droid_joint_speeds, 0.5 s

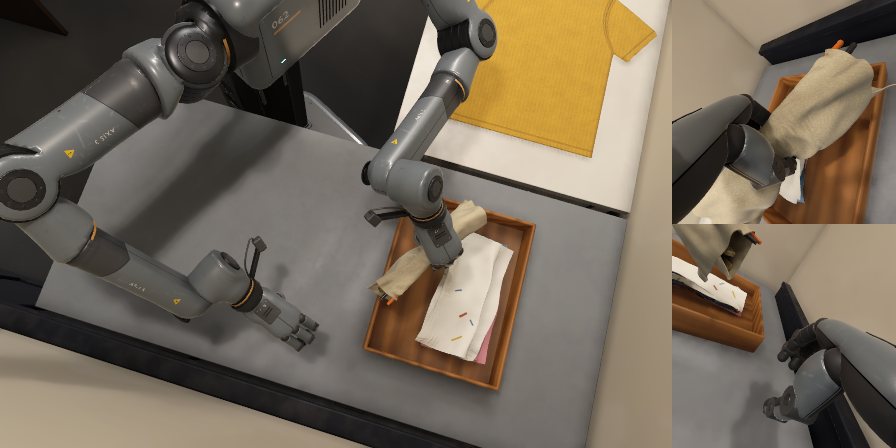R joints 64 110 -114 114 -74 -12 172, 452 -383 128, 23 8 -97, 97 7 23, 50, tips 17 13 124, 27 80 124, 6 80 124, -16 80 121. L joints 52 12 -60 95 20 -93 60, 547 -104 190, -3 12 -99, -97 22 6, 7, tips 17 -35 122, 25 -61 124, 6 -56 124, -13 -56 121. Torso joints 723. Base. Camera 522 -340 1165, -14 14 -98, 71 70 0

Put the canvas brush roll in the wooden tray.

[0.00, 0.00, 0.00, 0.00, 0.00, 0.00, 0.00, 0.48, 0.000, 0.000, 0.000, 0.000, 0.000, 0.000, 0.000, 0.000, 0.000, 0.000, 0.000, 0.000, 0.21, -0.07, -0.08, -0.30, 0.10, -0.03, 0.36, 1.00, 0.000, 0.000, 0.000, 0.000, 0.000, 0.000, 0.000, 0.000, 0.000, 0.000, 0.000, 0.000, 0.000, 0.000, 0.000, 0.000]
